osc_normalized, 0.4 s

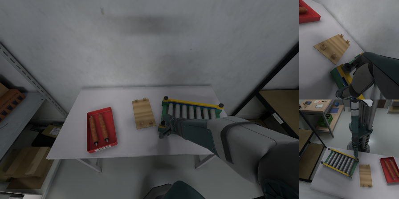R 290 414 104, 0 0 -100, 52 86 0, 49, tips 15 4 124, 16 93 125, 6 44 74. Base. Head 48 49. Camera -7 231 742, 44 49 -75, 74 -67 0

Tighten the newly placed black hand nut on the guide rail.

[-0.090, -0.124, 0.000, 0.002, -0.004, 0.007, 0.03, 0.000, 0.000, 0.000, -0.006, -0.011, 0.002, 0.000, 0.000, 0.000, 0.000, 0.000, 0.000, 0.000, 0.000]
